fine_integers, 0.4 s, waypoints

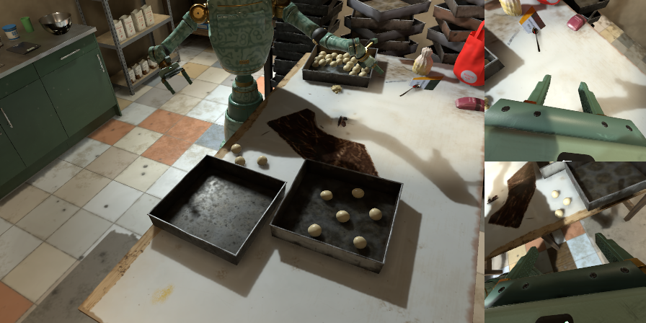R 528 -353 303, 51 51 -69, 71 -71 0, 110. L 537 673 299, -7 73 -68, 100 8 -1, 54. Base. Camera 2209 -113 1211, -76 2 -66, 8 99 -6
52787,-35326,30289,-24370,-10096,-10491,11000,53710,67336,29892,-16549,-17925,-7063,5434,0,0,0

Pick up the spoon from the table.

52800,-35327,30279,-24371,-10097,-10484,11000,53741,67339,29869,-16549,-17923,-7061,5434,-2222,3988,-278
